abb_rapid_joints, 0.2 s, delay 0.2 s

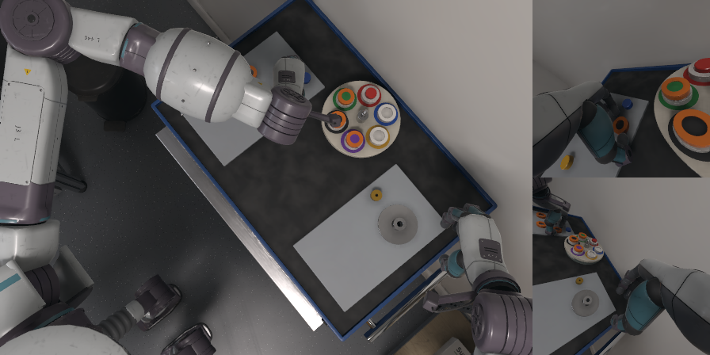R joints 144 57 -92 102 97 -65 12, 770 -225 155, 1 0 -100, 82 57 1, 46, tips 21 25 153, 34 92 155, 9 91 155. L joints 143 45 -108 110 67 -97 114, 762 228 8, 1 1 -100, -63 -77 -1, 27, tips 24 -25 133, 25 -91 135, 9 -54 92. Torso joints 332. Base. Camera 486 -25 1042, 10 13 -99, 77 -63 0
T_ROB_R: MoveAbsJ [143.8,57.2,-92.0,101.8,96.6,-65.4,11.7], vmax, fine, tool0;
T_ROB_R: g_MoveTo 46.5;
T_ROB_R: Set_thumb [21.0,24.5,152.7];
T_ROB_R: Set_index [33.9,91.6,155.1];
T_ROB_R: Set_middle [9.3,91.2,154.7];
T_ROB_L: MoveAbsJ [142.8,44.7,-107.7,110.4,66.7,-97.1,114.1], vmax, fine, tool0;
T_ROB_L: g_MoveTo 27.1;
T_ROB_L: Set_thumb [24.3,-25.1,133.3];
T_ROB_L: Set_index [24.8,-90.9,135.1];
T_ROB_L: Set_middle [8.7,-54.3,92.4];
Set_torso [331.7];
Set_base [0.0,0.0,0.0];

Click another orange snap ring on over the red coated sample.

T_ROB_R: g_MoveTo 46.9;
T_ROB_R: Set_thumb [21.2,24.3,152.7];
T_ROB_R: Set_index [33.9,91.8,155.0];
T_ROB_L: MoveAbsJ [142.8,44.7,-107.5,110.3,66.9,-97.1,113.9], vmax, fine, tool0;
T_ROB_L: g_MoveTo 21.0;
T_ROB_L: Set_thumb [24.4,-30.6,133.3];
T_ROB_L: Set_index [25.2,-85.6,135.6];
T_ROB_L: Set_middle [8.7,-54.3,92.5];
Set_base [0.1,0.1,0.0];
